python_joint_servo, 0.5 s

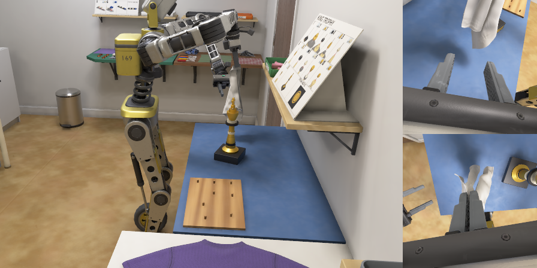R joints 115 31 -94 107 -78 89 74, 422 -86 375, 21 0 -98, 2 -100 0, 2. L joints 106 45 -146 112 -136 -22 31, 406 75 185, 17 -87 -47, -98 -19 0, 44. Torso joints 474. Base. Camera 204 -1715 751, 4 91 -41, 100 -3 2
right.servo_j([2.015, 0.546, -1.645, 1.871, -1.365, 1.556, 1.294])
right.gripper.move(0.002)
left.servo_j([1.845, 0.788, -2.554, 1.948, -2.381, -0.379, 0.533])
left.gripper.move(0.044)
torso.move(0.474)
base.move(0.000, 0.000, 0.000)

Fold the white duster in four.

right.gripper.move(0.000)
